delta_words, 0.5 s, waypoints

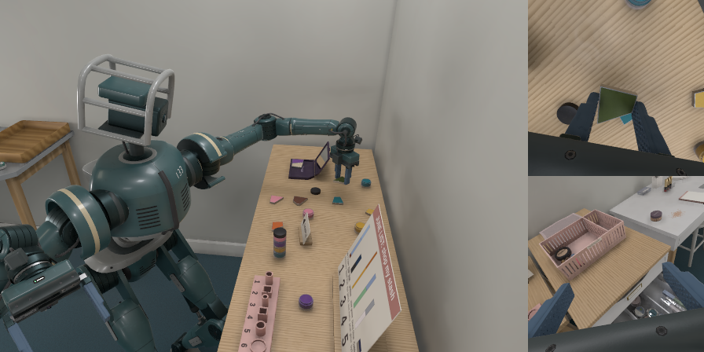R -329 559 440, 64 46 -61, -69 0 -72, 110. L 296 753 1297, 2 100 1, 52 0 -86, 42. Base. Camera 831, 0 50 87, 100 1 0

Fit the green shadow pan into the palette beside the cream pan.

R right 0 L left 135 down 7 away 139 ccw 34 close 4 B500500500
